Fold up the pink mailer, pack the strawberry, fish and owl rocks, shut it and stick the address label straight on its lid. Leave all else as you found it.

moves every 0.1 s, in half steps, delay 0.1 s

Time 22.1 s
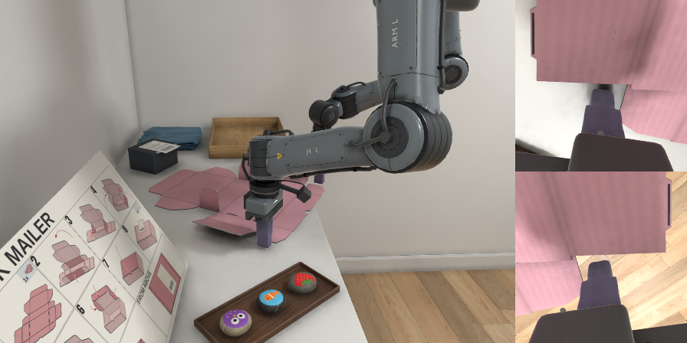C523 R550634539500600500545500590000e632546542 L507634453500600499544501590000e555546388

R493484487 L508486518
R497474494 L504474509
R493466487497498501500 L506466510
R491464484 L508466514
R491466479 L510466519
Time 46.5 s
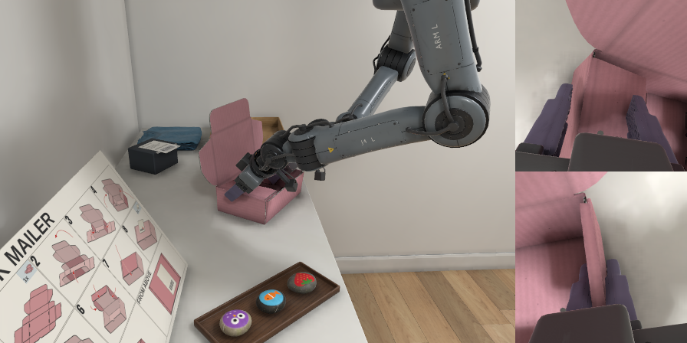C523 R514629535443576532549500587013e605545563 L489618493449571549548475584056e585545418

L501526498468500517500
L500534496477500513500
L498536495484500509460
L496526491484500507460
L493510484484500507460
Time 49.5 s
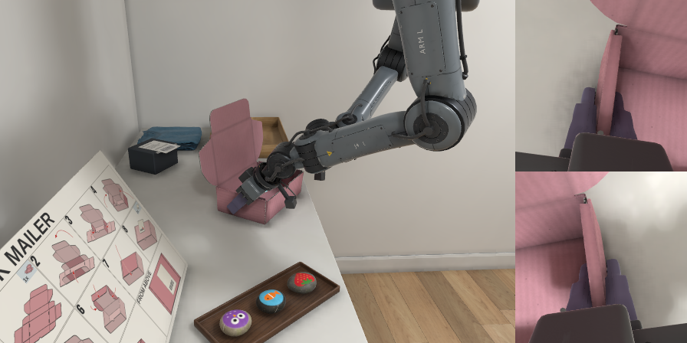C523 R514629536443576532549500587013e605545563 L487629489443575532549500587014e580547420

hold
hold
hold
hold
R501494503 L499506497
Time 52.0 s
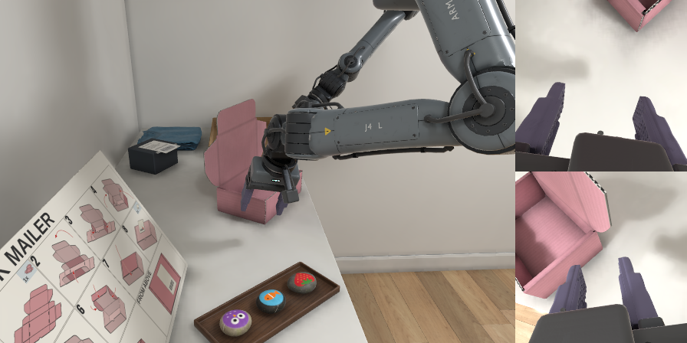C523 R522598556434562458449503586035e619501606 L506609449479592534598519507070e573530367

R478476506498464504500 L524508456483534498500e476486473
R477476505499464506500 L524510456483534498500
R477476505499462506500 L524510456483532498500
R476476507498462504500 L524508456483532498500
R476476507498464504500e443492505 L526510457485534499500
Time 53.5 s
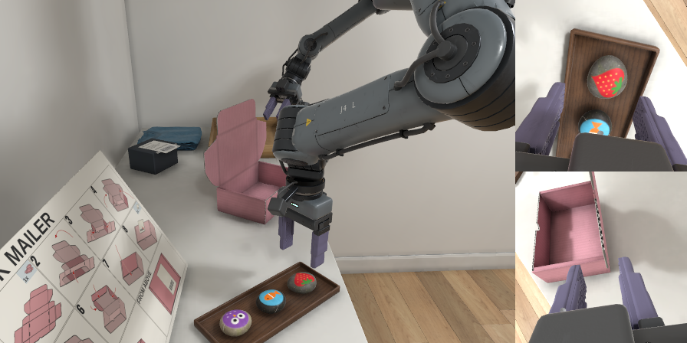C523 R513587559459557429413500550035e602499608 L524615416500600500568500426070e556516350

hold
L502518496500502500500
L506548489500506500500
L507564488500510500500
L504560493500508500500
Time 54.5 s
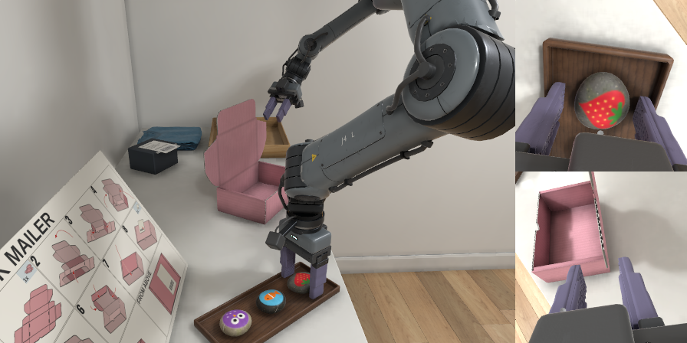C523 R513587559459557429413500550035e602499608 L525632415500600500562500422070e555521353

L502500501500500500470
hold
L500500500
hold
hold
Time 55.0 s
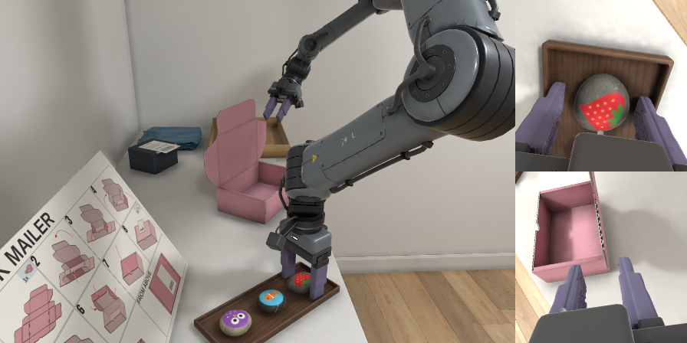C523 R513587559459557429413500550035e602499608 L525632415500600500562500422056e555521353

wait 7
L502500501
hold
hold
hold
L501458507e509488491
L500418521500498500500e513484489
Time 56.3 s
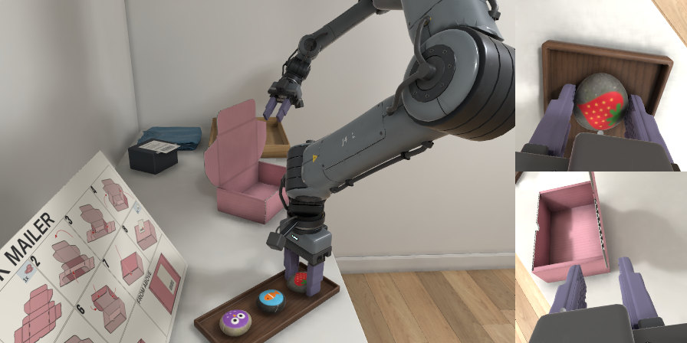C523 R513587559459557429413500550035e602499608 L525632415500600500562500422051e555521353

L493422551500492500500e516518516
L489446583500488500500e524564556
L488462601500484500500e532592595
L487470602500482500500e543600629
L488478596500484500500e550592651
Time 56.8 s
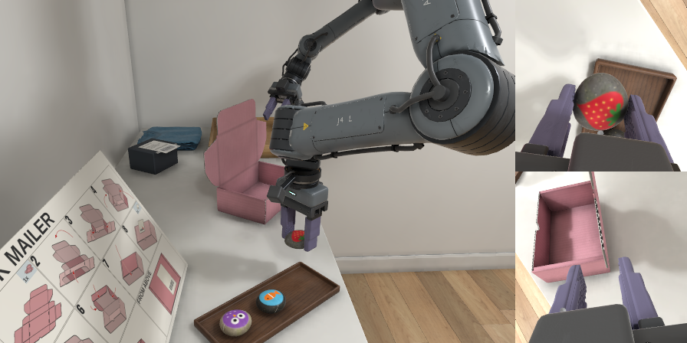C523 R513588559459557429413500550035e602499608 L523614434500600500570500429051e564535370

L488486592500486500500e560572665
L488492592497486501500e558548653
L490496602498484499500e525528607
L489496608500482500500e485520560
L487498607499482502500e456520542
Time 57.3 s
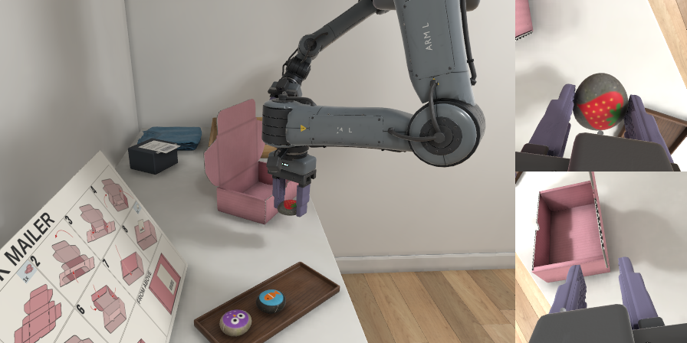C523 R513587559459557429413500550035e602499608 L521611457500600500579500438051e574547401

L488500605500484500500
L489498608502488501500
L489498608502492501500
L488498605
L489498608
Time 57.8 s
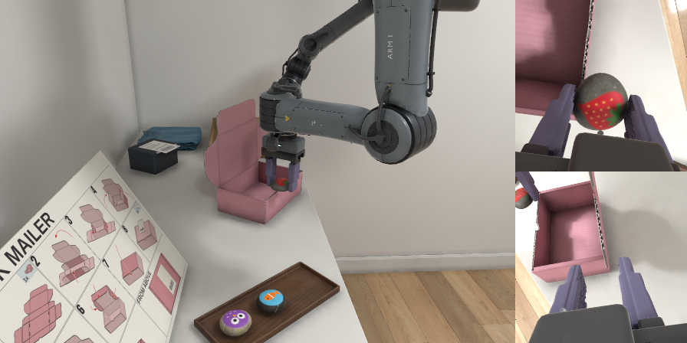C523 R513587559459557429413500550035e602499608 L517611490500600499586500450051e556552420

R500500500 L489500608
L496508603
L509522596
L515548572
L511580538
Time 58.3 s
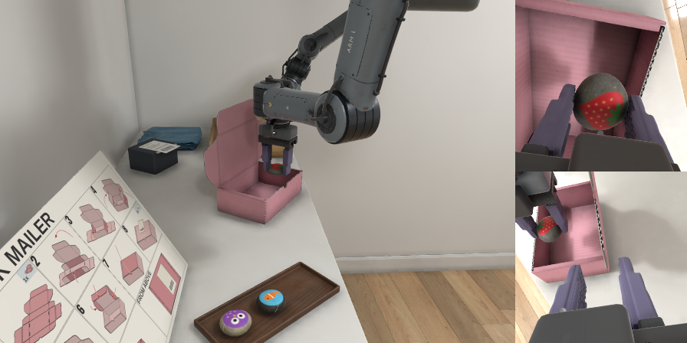C523 R513587559459557429413500550035e602499608 L517615518500600499586500449051e538549437

L502586508
L499562497
L501536498
L501520498
L499510497500498500513
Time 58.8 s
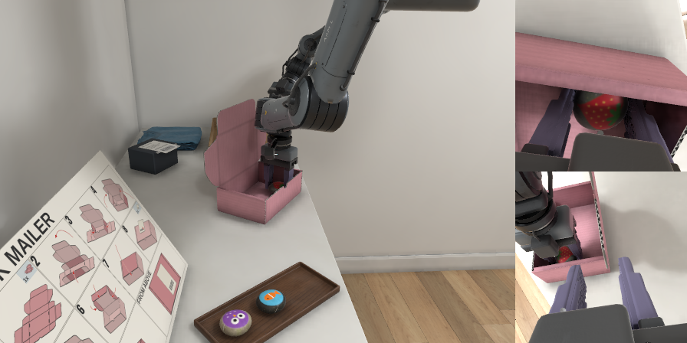C523 R513588559459557429413500550035e602499608 L518632520500600500586500449051e530547440

hold
L500502500500500500500
hold
hold
hold
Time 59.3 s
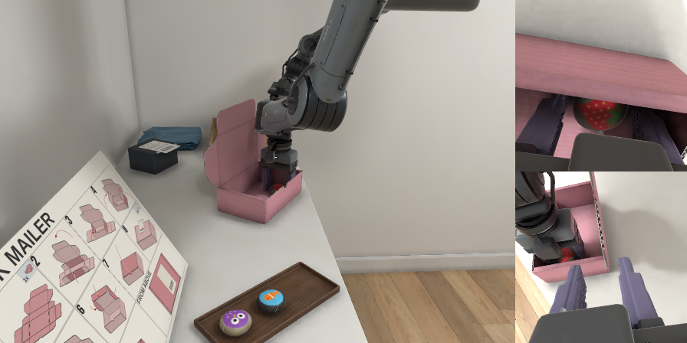C523 R513588559459557429413500550035e602499608 L517632520500600500587500450064e530546440

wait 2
L502456501
L501412498
L495402484
L488416464
L485446432
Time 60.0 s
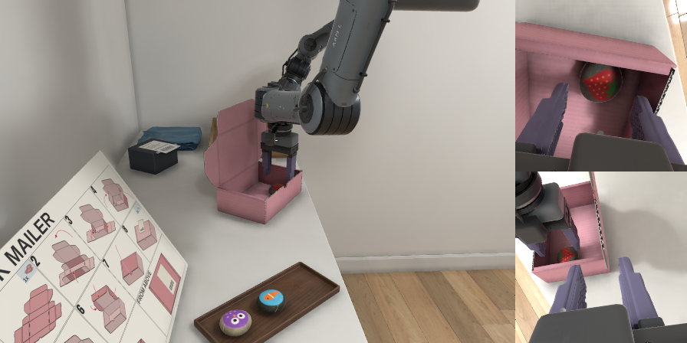C523 R513587559459557429413500550035e602499608 L517615518500600500587500450064e541549436

L488478406498500499506
L493496393498502499500
L494500394499504502500
L494500394499506502500
L496502395498508499500
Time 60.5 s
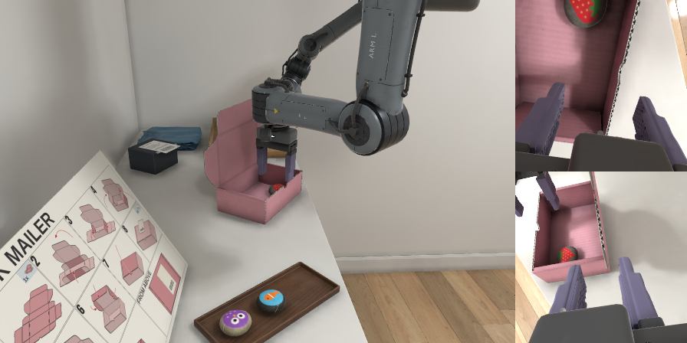C523 R513587559459557429413500550035e602499608 L514610492499600501585501448070e558551419

L496502395498508499500
L495500397500510500500
L496502395500510500500
L498502396497510501500
L497500398497510501500
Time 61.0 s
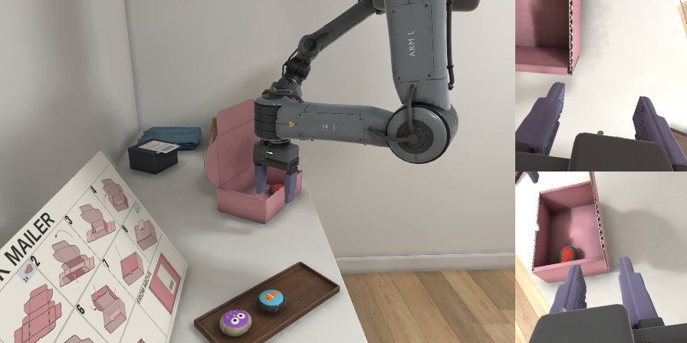C523 R513588559459557429413500550035e602499608 L513610463500600501580500441070e574548408

L494500399500508500500e551480478
L494502399500508500500e553478483
L495504397498510499500e549482495
L494508399500510500500e535486503
L492512398500508500500e524490506
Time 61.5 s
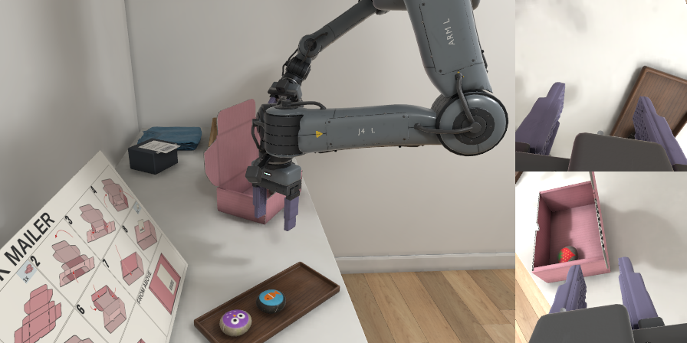C523 R513587559459557429413500550035e602499608 L512611435500600500575500433070e587543406

L491514397499508502500e516496516
L494514399499510502500e505500521
L494512399498510499500e487508507
L490512406498508499500e477508483
L493506442e486504481
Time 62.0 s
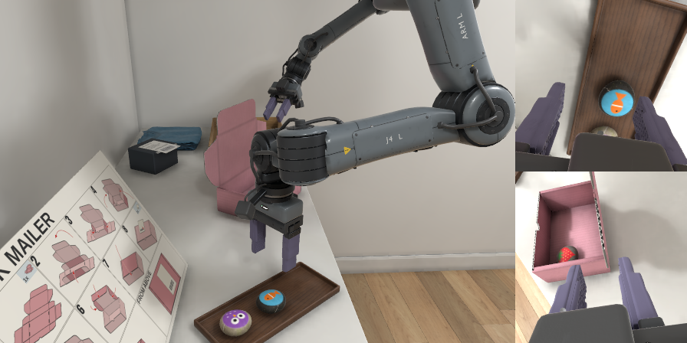C523 R513587559459557429413500550035e602499608 L510615407500600500569500427070e586543409

L499502481500502500500e498502492
Le501500498
L500500500
hold
L500504500
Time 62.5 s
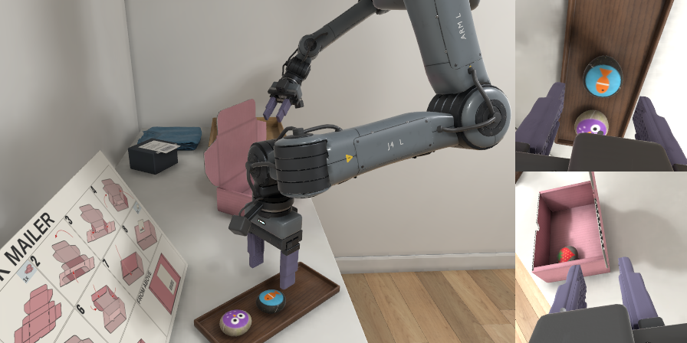C523 R513588559459557429413500550035e602499608 L509616401500600500567500426070e585544408

L500530500500498500500
L502558496
L503564495499498502500
L501556498499498502500
L502538501
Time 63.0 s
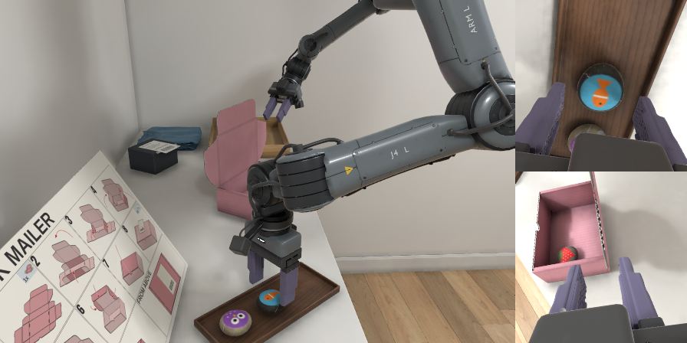C523 R513588558459557429413500550035e602499608 L510627401500600500568500427070e587539392

L501522498
L501510498
hold
hold
L500500500500500500470
hold
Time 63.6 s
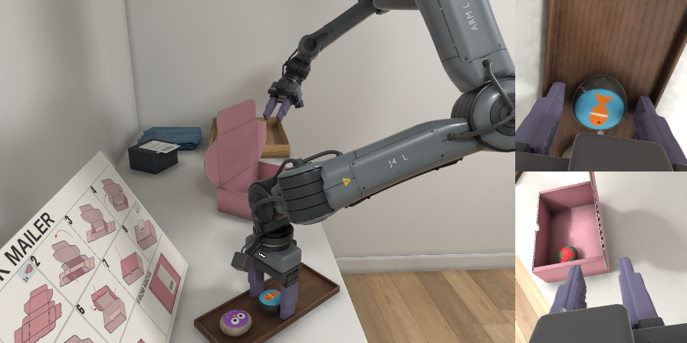C523 R513588559459557429413500550035e602499608 L510632401500600500569500427070e586539390

hold
hold
hold
hold
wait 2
L499456511e513508539
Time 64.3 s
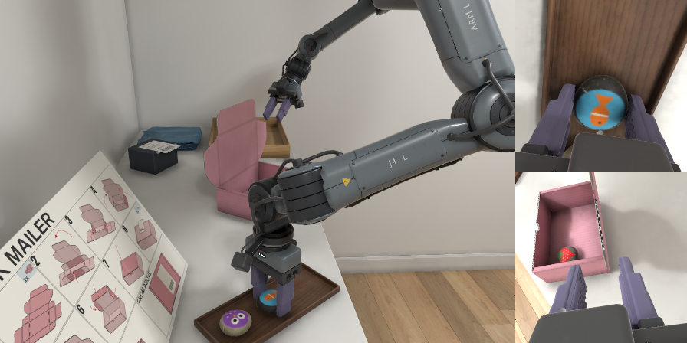C523 R513588559459557429413500550035e602499608 L510632401500600500569500427052e586539390

L495416525500498500500
L497422555500494500500
L496448582500490500500
L495462600498488499500
L493470604500486500500
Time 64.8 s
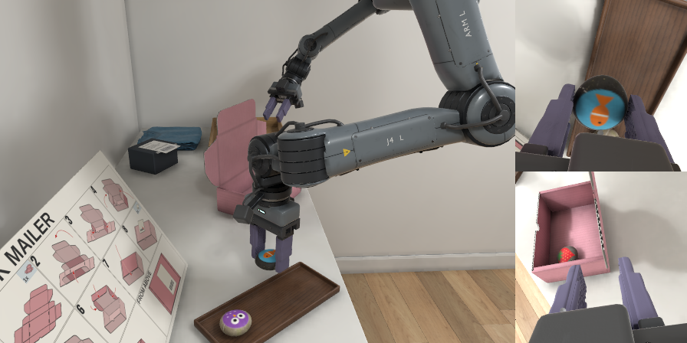C523 R513588559459557429413500550035e602499608 L509614418500600499573500432052e589542409

L492478605500486500500
L494484606500488500500
L493490608502488501500
L493496608503486499500
L493500608501486498500
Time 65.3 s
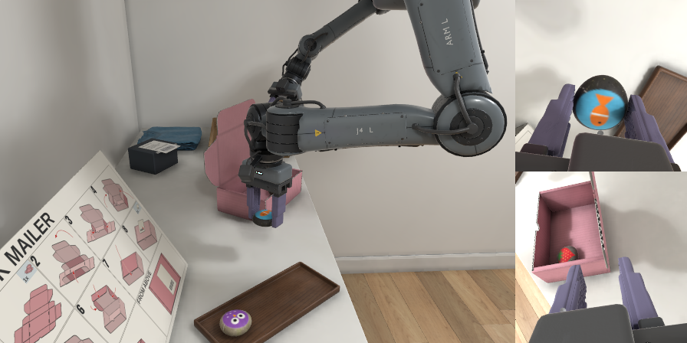C523 R513588559459557429413500550035e602499608 L507611444500600499581500441052e583544405

L495500609500486500500
L493500608502490501500
L494500606502492501500
L495498609
L493498608
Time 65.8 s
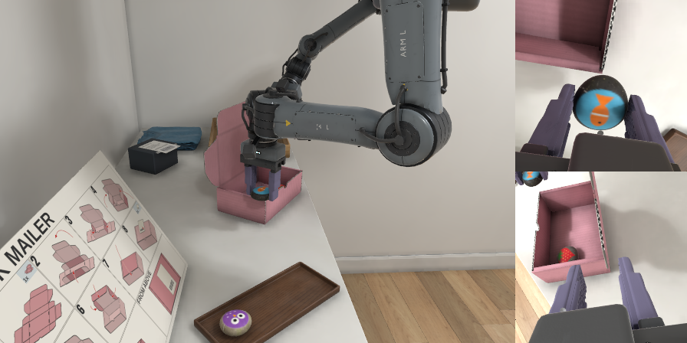C523 R513588559459557429413500550035e602499608 L505611477499600499587500450052e561551411

L493500608
L496502607
L507514604
L514532590
L515564556
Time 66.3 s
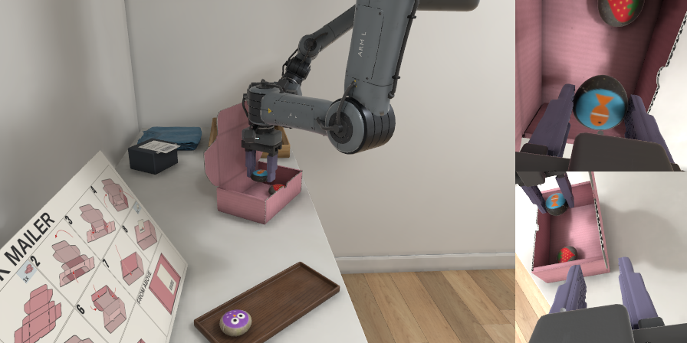C523 R513587559459557429413500550035e602499608 L506615506499600499587500450052e545551427

L508588523
L502578501
L499550497
L499526497
L501514498501500498513
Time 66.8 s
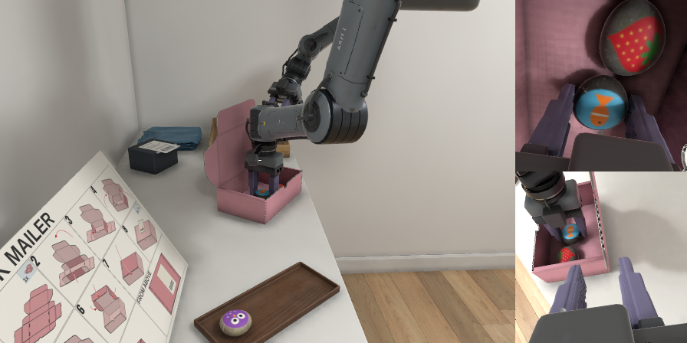C523 R513587559459557429413500550035e602499608 L507631509499600500587500450052e537550429

L501508498
hold
hold
L500502500
hold
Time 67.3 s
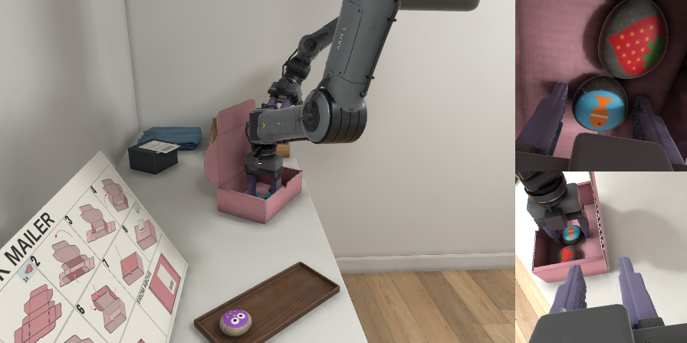C523 R513588559459557429413500550035e602499608 L507632509500600500587500450065e537550430

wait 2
L502454501
L501408498
L493400480
L484416459
L475448429
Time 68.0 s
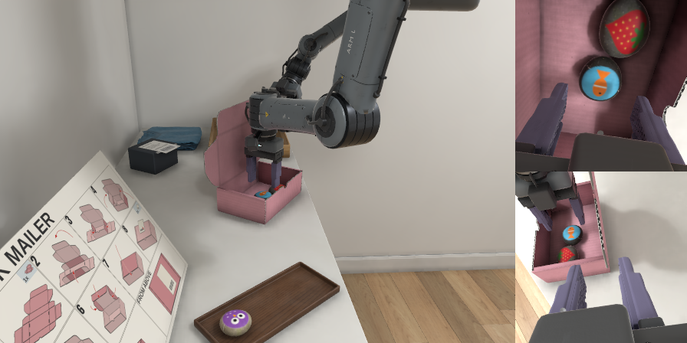C523 R513587559459557429413500550035e602499608 L506615506500600500587500450065e546551427

L470478406499500502506
L469494394497502501500
L469500394498504499500
L472500398500506500500
L472500398500508500500
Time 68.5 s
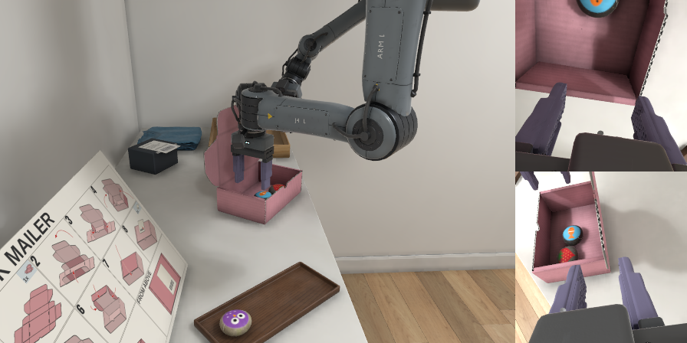C523 R513587559459557429413500550035e602499608 L498610480500600500586500448071e559551417

L470500397500508500500
L470502397497510501500
L470502397497510501500
L470500397500508500500
L472500398500508500500
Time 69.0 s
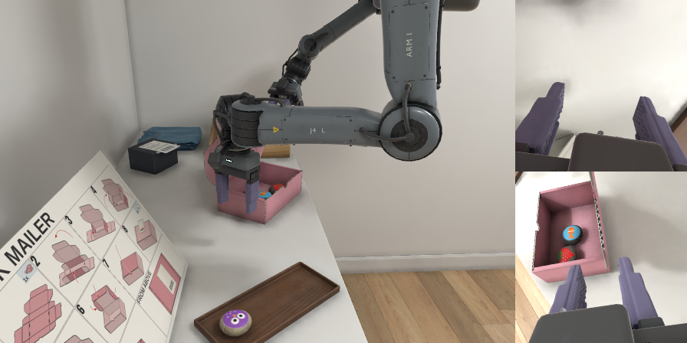C523 R513588559459557429413500550035e602499608 L490610454500600500581500441071e567550417

L476502398498510499500
L484504396497510501500
L496506395499508502500
L509508393500508500500
L518510396500510500500
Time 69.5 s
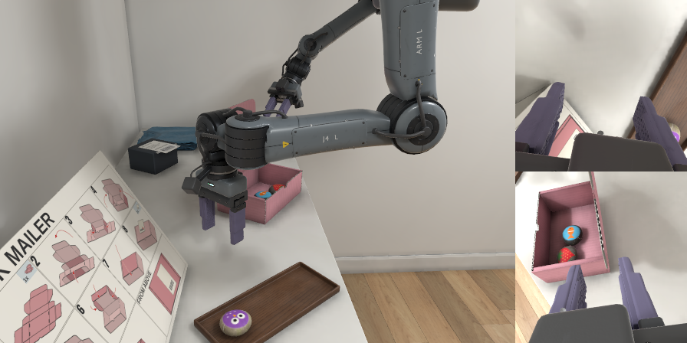C523 R513588558459557429413500550035e602499608 L486611422500600500575500434071e569550425

L522512398498510499500
L523512396497510501500
L523512396499510502500
L522510402500508500500
L512506440
